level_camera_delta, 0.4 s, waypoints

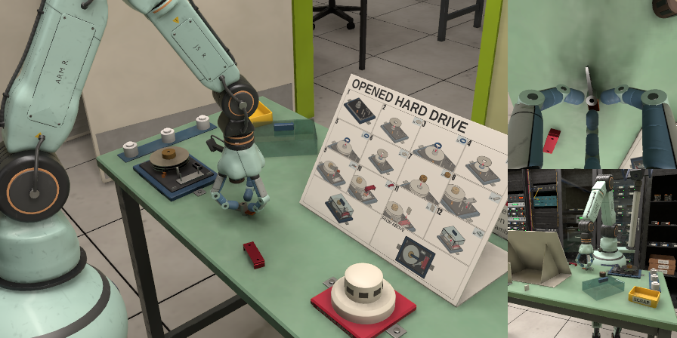R -65 727 1061, 0 100 0, 97 0 23, 26, tips 0 -21 133, 18 10 133, -18 11 133. Base. Camera 748, -3 51 86, 100 6 0

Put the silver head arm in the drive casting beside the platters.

R500500500500500500485t500508500i493496500m507496500
